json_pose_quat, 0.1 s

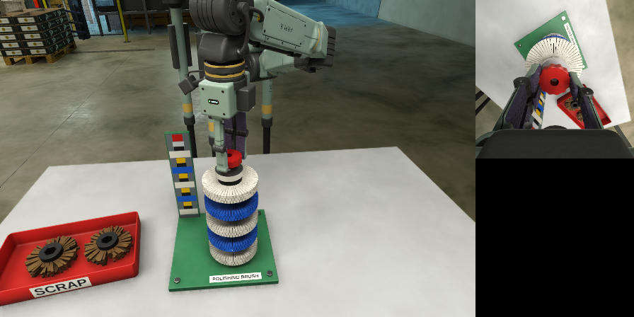R 657 -426 272, 0 0 -100, 50 -87 0, 41. Base. Camera 1049 -674 563, -69 47 -54, 58 82 -3
{"arm": {"position": [0.657, -0.426, 0.272], "rotation": [0.001, 0.966, 0.258, 0.000], "gripper": 0.041}, "base": [0.000, 0.000, 0.000]}

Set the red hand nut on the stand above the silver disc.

{"arm": {"position": [0.656, -0.425, 0.271], "rotation": [0.001, 1.000, 0.030, 0.000], "gripper": 0.032}}
